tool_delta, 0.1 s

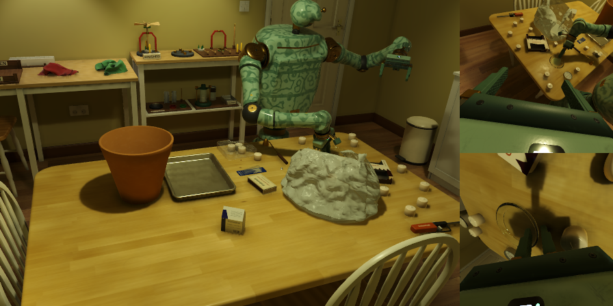R 474 790 1681, 32 88 34, -60 47 -65, 19. L 817 490 1946, -35 58 -74, -91 -1 42, 110. Base. Camera 810, 2 43 90, 100 -4 0

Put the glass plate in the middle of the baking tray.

R500500504500500500481 L500500500 B500500500
